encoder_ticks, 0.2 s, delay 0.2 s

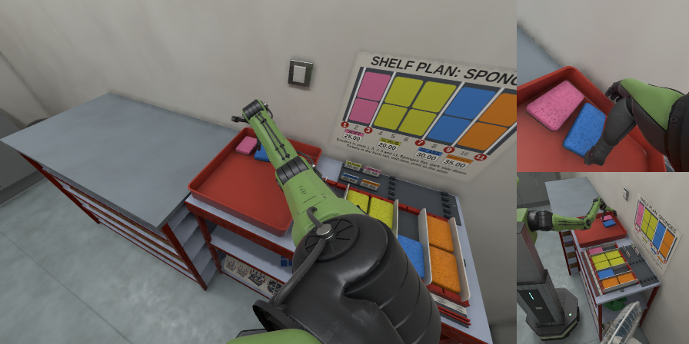R joints 42 41 55 -77 43, 562 -619 83, -5 -7 -100, 39 -92 5, 96, tips 15 -17 119, 21 113 119, 4 114 120, -13 114 117. Torso joints 716. Base. Head -49 46. Camera 103 -61 617, 46 -52 -72, -75 -66 0
2526,2515,2676,1173,2536,96,15,-17,119,21,113,119,4,114,120,-13,114,117,716,0,0,2048,1493,2568

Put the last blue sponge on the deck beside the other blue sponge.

2516,2496,2605,1268,2560,96,15,-18,119,21,113,119,4,114,120,-13,114,117,716,0,0,2048,1494,2568
